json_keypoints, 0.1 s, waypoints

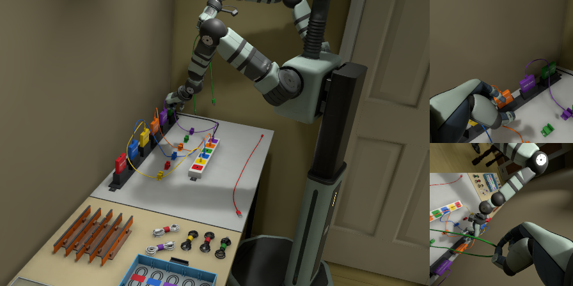R 517 43 483, 32 8 -94, -25 97 0, 0, tips 15 33 91, 16 44 92, 6 38 53, -9 36 47. L 537 162 185, 12 -43 -89, -96 -29 1, 13, tips 12 -21 104, 13 -57 105, 6 -37 62, -8 -34 55. Base. Camera -464 1590 945, 43 -77 -46, -84 -53 10
{"right": {"points": [477.7, 32.7, 595.7, 519.1, 32.8, 482.6, 514.0, 52.2, 482.5], "thumb": [14.7, 33.2, 90.7], "index": [15.8, 44.1, 91.6], "middle": [5.5, 37.8, 53.0], "ring": [-8.5, 36.0, 46.7]}, "left": {"points": [522.5, 213.9, 292.2, 520.8, 157.1, 185.2, 552.7, 166.7, 184.8], "thumb": [12.3, -21.0, 104.4], "index": [12.8, -57.3, 105.5], "middle": [5.5, -36.6, 62.0], "ring": [-8.2, -33.8, 55.3]}, "base": [0.0, 0.0, 0.000]}

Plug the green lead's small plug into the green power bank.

{"right": {"points": [496.3, 38.7, 592.7, 538.6, 40.8, 479.9, 532.4, 60.7, 479.9], "thumb": [15.7, 40.8, 86.7], "index": [17.0, 37.3, 87.5], "middle": [5.5, 37.8, 52.9], "ring": [-8.5, 35.6, 46.6]}, "left": {"points": [532.2, 191.5, 285.0, 531.0, 134.5, 178.1, 563.3, 144.8, 177.6], "thumb": [12.2, -20.5, 104.8], "index": [12.7, -57.6, 105.5], "middle": [5.7, -36.7, 61.2], "ring": [-8.2, -34.0, 54.4]}, "base": [0.3, 0.0, 0.000]}
